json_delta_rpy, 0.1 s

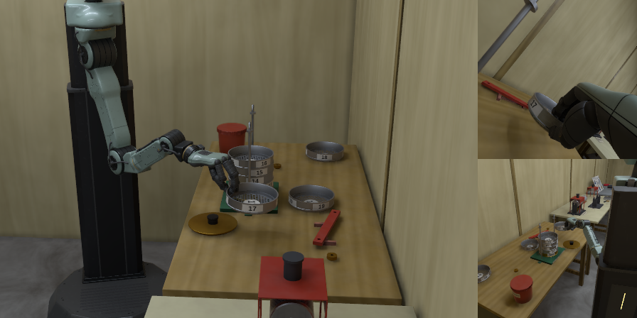R 621 399 155, 43 38 -82, 61 55 58, 3, tips 20 42 148, 31 64 149, 8 64 149, -13 51 67. Base. Camera 2535 28 985, -92 19 -35, 20 98 0

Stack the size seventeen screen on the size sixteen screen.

{"arm": {"position": {"x": -18.2, "y": -12.1, "z": 9.5}, "rotation": {"roll": -0.1, "pitch": -0.1, "yaw": 2.4}, "grip": 0.00}}
